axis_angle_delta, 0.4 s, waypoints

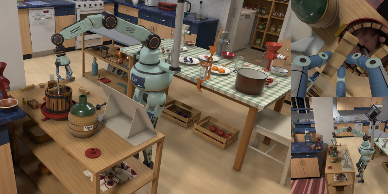R 632 -113 276, -3 30 -95, 16 -94 -30, 26, tips 0 -25 147, 13 13 144, -15 13 144. Base. Camera 1536 1377 1021, -67 -60 -44, -69 72 8

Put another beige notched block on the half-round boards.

position: 3.8 0.0 -2.6; rotation: 0.17 0.12 -0.98 8.7; gripper: 1.2; thumb: 0.0 1.1 -0.4; index: -0.4 -0.7 -0.3; middle: 0.3 -0.7 -0.2
base: 0.0 0.0 0.0
